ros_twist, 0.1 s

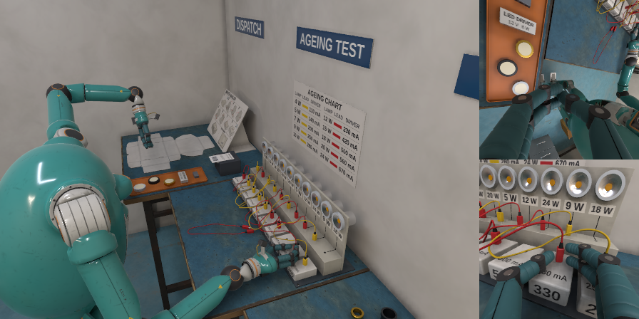R 598 -325 52, 100 4 -4, 5 -98 19, 16, tips 0 -16 143, 12 17 146, -12 18 146. L 360 395 230, -2 -51 -86, -3 -86 51, 0, tips 0 5 144, 12 -3 146, -12 -3 146. Base. Camera 36 -984 824, 44 78 -45, 86 -51 -3

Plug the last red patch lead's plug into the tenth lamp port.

right_twist: {linear: {x: -0.040, y: 0.004, z: 0.044}, angular: {x: 0.00, y: 0.00, z: 0.00}}
right_gripper: {position: 0.021}
right_thumb: {thumb_x: 0.000, thumb_y: -0.020, thumb_z: 0.000}
right_index: {index_x: 0.000, index_y: 0.009, index_z: 0.000}
right_middle: {middle_x: 0.000, middle_y: 0.000, middle_z: 0.000}
left_twist: {linear: {x: 0.000, y: 0.000, z: 0.000}, angular: {x: 0.00, y: 0.00, z: 0.00}}
left_gripper: {position: 0.000}
left_thumb: {thumb_x: 0.000, thumb_y: 0.000, thumb_z: 0.000}
left_index: {index_x: 0.000, index_y: 0.000, index_z: 0.000}
left_middle: {middle_x: 0.000, middle_y: 0.000, middle_z: 0.000}
cmd_vel: {linear: {x: 0.000, y: 0.000}, angular: {z: 0.00}}
